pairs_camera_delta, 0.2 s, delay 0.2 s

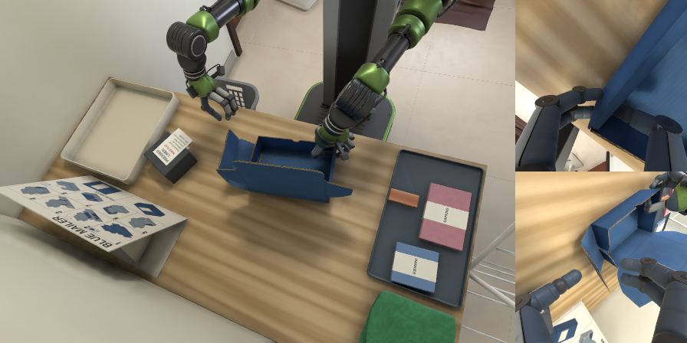R -91 -155 898, 54 74 41, 58 3 -81, 50, tips 0 -34 131, 12 33 132, -12 32 132. L 231 -52 921, 30 40 87, -92 36 15, 4, tips 0 12 126, 12 -5 133, -12 -13 126. Base. Camera 884, -19 -39 -90

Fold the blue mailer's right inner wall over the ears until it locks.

R: position x=+0 y=+0 z=+0 grip=+1 thumb thumb_x=+0 thumb_y=+0 thumb_z=+0 index index_x=+0 index_y=-1 index_z=+0 middle middle_x=+0 middle_y=+0 middle_z=-1 | L: position x=+1 y=+2 z=+0 rotation rx=+1.9 ry=+4.6 rz=+8.9 grip=-4 thumb thumb_x=+0 thumb_y=-9 thumb_z=-4 index index_x=+0 index_y=+19 index_z=-13 middle middle_x=+0 middle_y=-1 middle_z=+1 | base forward=+0 left=+0 turn_left=+0.0
